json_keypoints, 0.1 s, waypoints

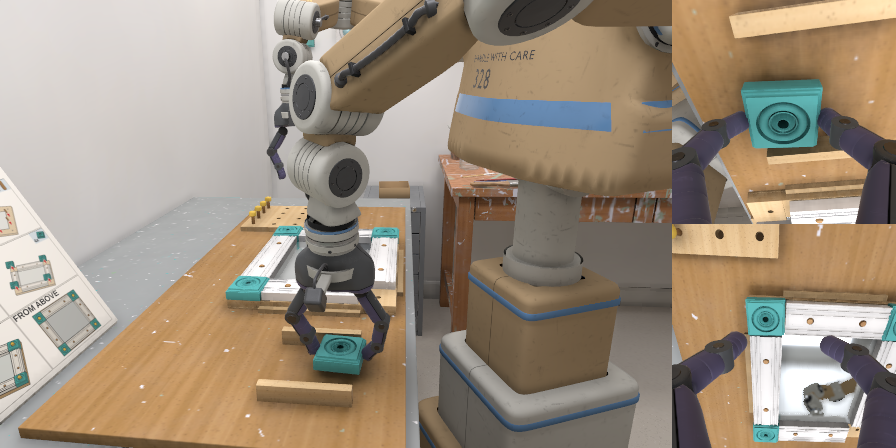R 356 -352 171, 0 1 -100, -92 39 0, 58, tips 0 -38 146, 0 37 146. L 407 139 45, -7 -13 -99, 89 -46 0, 51, tips 0 34 146, 0 -34 146. Base. Camera 540 641 374, -24 -92 -30, -96 26 -3
{"right": {"points": [355.8, -352.6, 290.8, 391.8, -366.9, 170.7, 320.2, -336.5, 170.8], "thumb": [0.0, -37.6, 146.0], "index": [0.0, 36.8, 146.5]}, "left": {"points": [414.9, 154.8, 164.1, 438.6, 122.3, 45.5, 375.3, 155.5, 45.3], "thumb": [0.0, 33.7, 145.9], "index": [0.0, -34.4, 146.4]}, "base": [0.0, 0.0, 0.000]}

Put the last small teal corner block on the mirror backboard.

{"right": {"points": [355.8, -352.8, 290.5, 391.8, -367.1, 170.5, 320.4, -336.8, 170.5], "thumb": [0.0, -37.5, 146.0], "index": [0.0, 37.3, 146.5]}, "left": {"points": [405.5, 145.9, 194.8, 422.3, 116.6, 76.3, 373.0, 142.7, 76.0], "thumb": [0.0, 19.4, 143.0], "index": [0.0, -13.4, 141.4]}}
